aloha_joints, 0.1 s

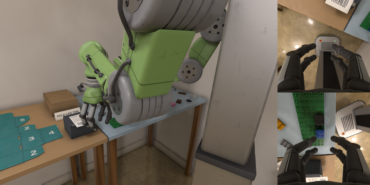R joints -9 -31 41 85 141 117 -7, 365 -150 81, 1 1 -100, -92 39 0, 38, tips 19 -27 146, 18 27 146, -18 26 147, -18 -26 147. L joints -29 -43 54 92 133 129 -108, 308 73 144, 0 0 -100, 0 -100 0, 42, tips 18 29 147, 18 -29 147, -18 -29 147, -18 29 147. Torso joints 837. Base. Camera -109 461 467, 49 -80 -34, -84 -53 3
[-0.500, -0.748, 0.947, 1.598, 2.330, 2.256, -1.883, 0.33, 0.018, 0.029, 0.147, 0.018, -0.029, 0.147, -0.018, -0.029, 0.147, -0.018, 0.029, 0.147, -0.158, -0.539, 0.716, 1.488, 2.469, 2.037, -0.125, 0.30, 0.019, -0.027, 0.146, 0.018, 0.027, 0.146, -0.018, 0.026, 0.147, -0.018, -0.026, 0.147, 0.837, 0.000, 0.000, 0.000]

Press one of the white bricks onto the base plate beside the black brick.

[-0.500, -0.748, 0.947, 1.598, 2.330, 2.256, -1.883, 0.33, 0.018, 0.029, 0.147, 0.018, -0.028, 0.147, -0.018, -0.028, 0.147, -0.018, 0.028, 0.147, -0.175, -0.562, 0.730, 1.508, 2.450, 2.063, -0.123, 0.30, 0.019, -0.027, 0.146, 0.018, 0.027, 0.146, -0.018, 0.026, 0.147, -0.018, -0.025, 0.146, 0.837, 0.000, 0.000, 0.000]
